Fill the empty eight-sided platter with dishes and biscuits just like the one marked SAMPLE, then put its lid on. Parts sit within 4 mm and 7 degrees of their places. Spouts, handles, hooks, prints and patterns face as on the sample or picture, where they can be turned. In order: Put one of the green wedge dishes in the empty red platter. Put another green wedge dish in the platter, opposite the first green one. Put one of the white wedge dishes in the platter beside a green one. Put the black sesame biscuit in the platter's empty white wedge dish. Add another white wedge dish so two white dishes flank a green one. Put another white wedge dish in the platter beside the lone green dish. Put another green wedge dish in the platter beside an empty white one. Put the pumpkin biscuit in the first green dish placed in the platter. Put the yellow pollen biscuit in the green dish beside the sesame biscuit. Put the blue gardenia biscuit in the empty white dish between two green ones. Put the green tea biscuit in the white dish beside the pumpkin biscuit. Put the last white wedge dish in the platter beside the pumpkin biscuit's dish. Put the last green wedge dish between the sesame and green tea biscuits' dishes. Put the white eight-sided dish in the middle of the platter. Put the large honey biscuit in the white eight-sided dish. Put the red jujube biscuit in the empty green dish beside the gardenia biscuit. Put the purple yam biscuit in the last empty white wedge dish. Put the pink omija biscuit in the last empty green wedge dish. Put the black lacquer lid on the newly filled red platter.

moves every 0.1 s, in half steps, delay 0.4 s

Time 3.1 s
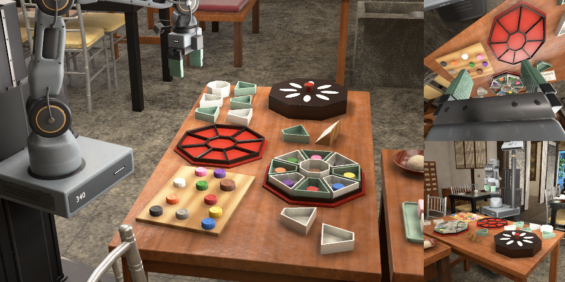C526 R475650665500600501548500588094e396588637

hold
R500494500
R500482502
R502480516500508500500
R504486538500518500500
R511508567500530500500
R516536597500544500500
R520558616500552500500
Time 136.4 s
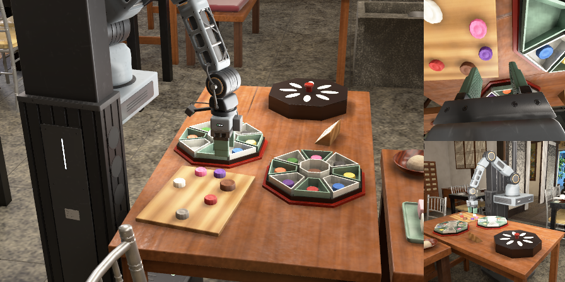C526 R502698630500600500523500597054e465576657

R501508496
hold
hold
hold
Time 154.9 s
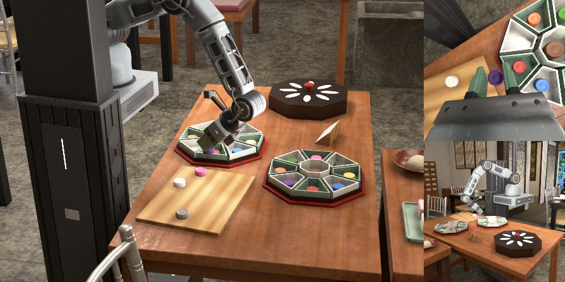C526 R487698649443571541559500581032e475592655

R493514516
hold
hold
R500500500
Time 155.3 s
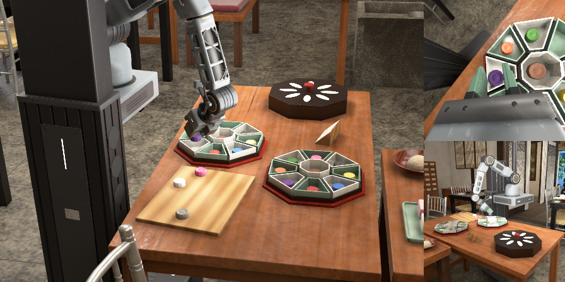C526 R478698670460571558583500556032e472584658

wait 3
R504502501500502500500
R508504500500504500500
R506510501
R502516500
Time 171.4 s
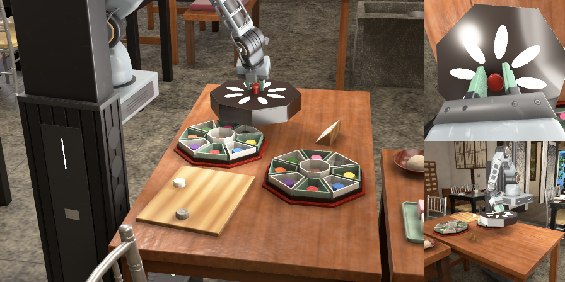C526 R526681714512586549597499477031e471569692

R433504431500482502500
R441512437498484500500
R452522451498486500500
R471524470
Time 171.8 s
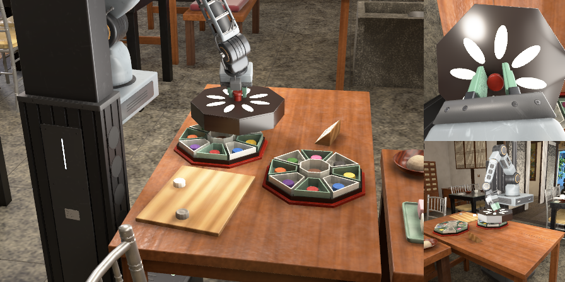C526 R511681699506586550600499490031e466565684

R486520485500496502500
hold
hold
hold
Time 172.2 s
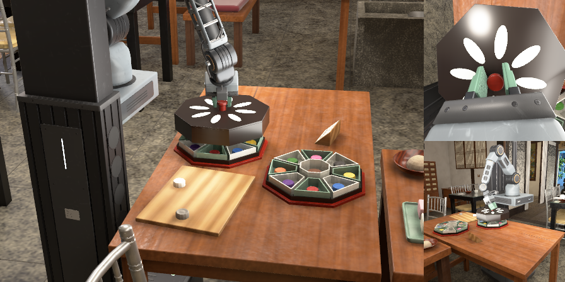C526 R499684687500586550600499501031e463565676

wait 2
R500502498
R502508498
R502518498
R502528498498498500500
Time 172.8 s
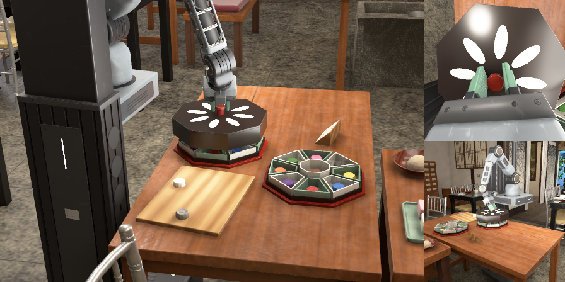C526 R499686686499586550600500502031e464567674

R500532500
R500532500
R500524500
R500516500
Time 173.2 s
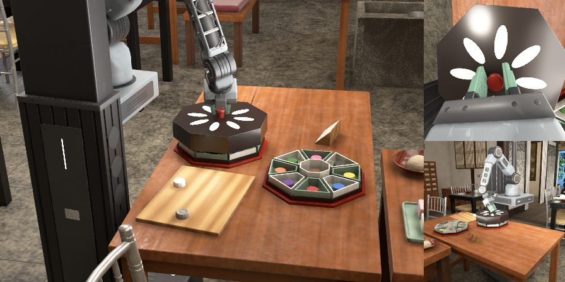C526 R499689685499586550600500502031e466568674

R500510500
R500508500
R500506498
R500506498
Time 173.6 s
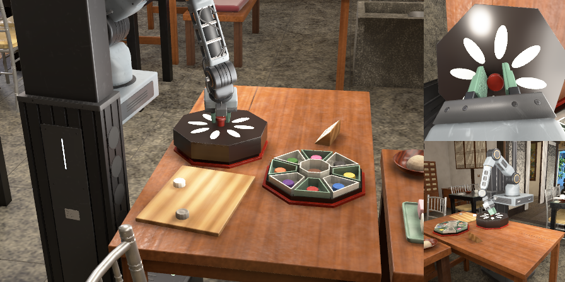C526 R499695685498587550600500503031e470573672

R500504500
R500502500
hold
hold
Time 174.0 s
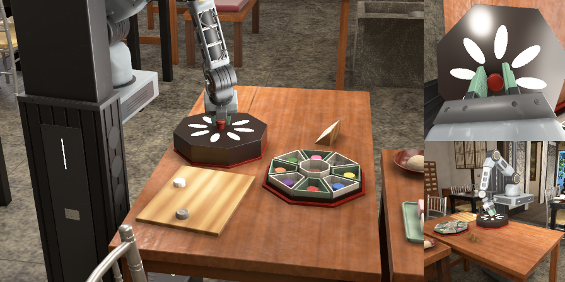C526 R499698685498587550600500503031e471575672

R500500500500500500531
hold
hold
hold
hold
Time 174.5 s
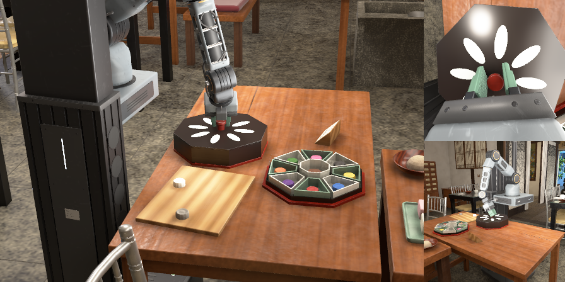C526 R499698685498587550600500503031e472575671

hold
hold
hold
hold
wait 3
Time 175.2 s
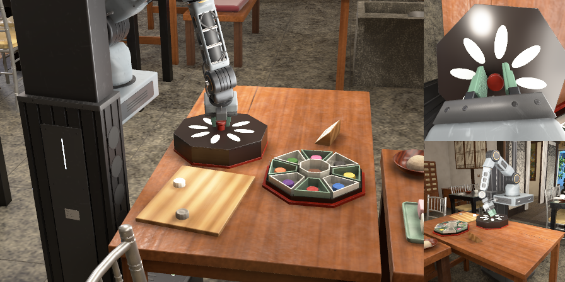C526 R499698685499587550600500503035e472575671

hold
hold
hold
R500492500
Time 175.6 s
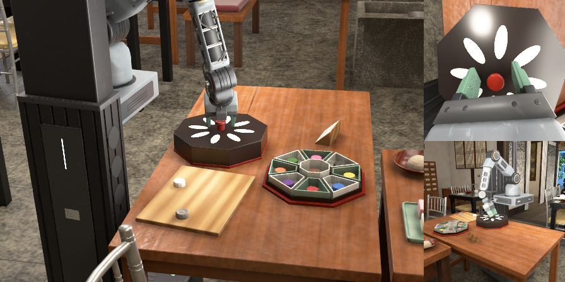C526 R499698685498587550600500503062e472575671

R500480500
R498454500
R498430500
R492412500
R482408500
R459422499
R440442499
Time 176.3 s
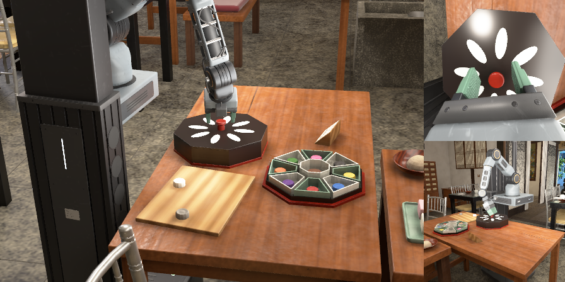C526 R499693685498587550600500503062e469572672

R440470499
R451490501
R471500500
hold
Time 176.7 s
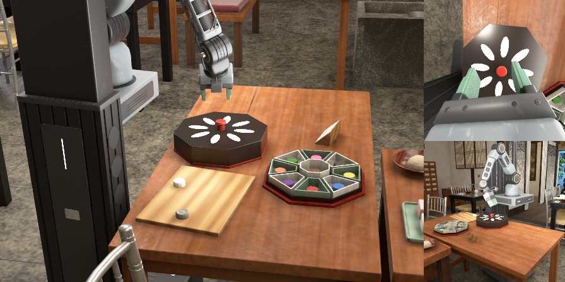C526 R494675685499587550600500503062e454559677

hold
hold
hold
hold
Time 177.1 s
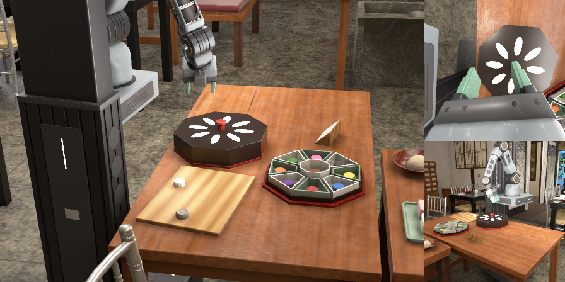C526 R484671685499587550600500503062e446554679

hold
hold
hold
hold
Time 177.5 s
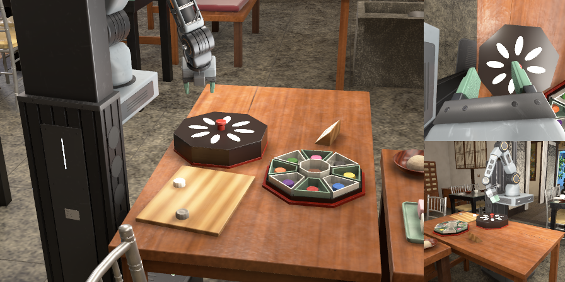C526 R484671685499587550600500503062e446554679

hold
hold
hold
hold
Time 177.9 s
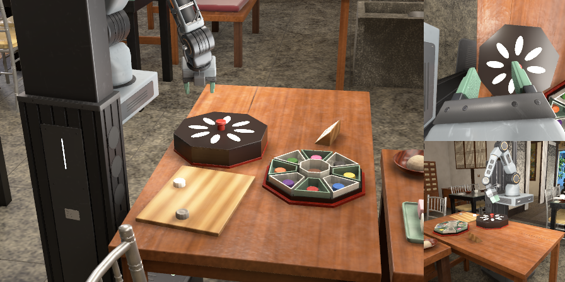C526 R484671685498587550600500503062e446554679

hold
hold
hold
hold
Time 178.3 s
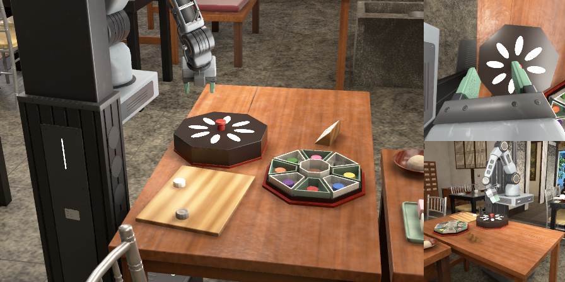C526 R484671685498587550600500503062e446554679

done
